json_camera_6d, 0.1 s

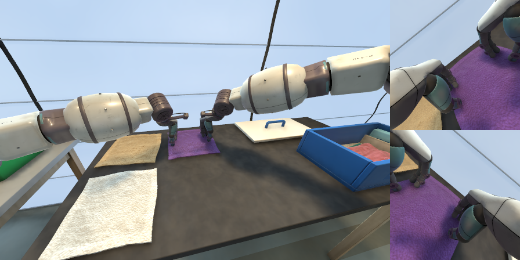R 66 35 730, 1 88 47, -36 -44 83, 33, tips 21 31 153, 30 85 155, 5 85 155. L -117 54 696, 0 88 48, 5 48 -88, 32, tips 21 -32 153, 30 -85 155, 6 -85 155. Base. Head -11 29. Camera 406, 0 -88 -48
{"right": {"position": [0.066, 0.035, 0.730], "rotation": [-0.935, 0.181, -0.306, -0.355, -0.439, 0.825], "gripper": 0.033, "thumb": [0.021, 0.031, 0.153], "index": [0.030, 0.085, 0.155], "middle": [0.005, 0.085, 0.155]}, "left": {"position": [-0.117, 0.054, 0.696], "rotation": [0.999, -0.025, 0.039, 0.047, 0.477, -0.877], "gripper": 0.032, "thumb": [0.021, -0.032, 0.153], "index": [0.030, -0.085, 0.155], "middle": [0.006, -0.085, 0.155]}, "base": [0.000, 0.000, 0.000], "head": [-0.200, 0.499]}

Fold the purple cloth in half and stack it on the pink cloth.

{"right": {"position": [0.066, 0.037, 0.732], "rotation": [-0.934, 0.180, -0.309, -0.357, -0.438, 0.825], "gripper": 0.033, "thumb": [0.021, 0.031, 0.153], "index": [0.030, 0.084, 0.155], "middle": [0.005, 0.084, 0.155]}, "left": {"position": [-0.117, 0.058, 0.698], "rotation": [0.999, -0.025, 0.040, 0.047, 0.477, -0.878], "gripper": 0.033, "thumb": [0.021, -0.032, 0.153], "index": [0.030, -0.084, 0.155], "middle": [0.006, -0.085, 0.154]}, "base": [0.000, 0.000, 0.000], "head": [-0.201, 0.499]}
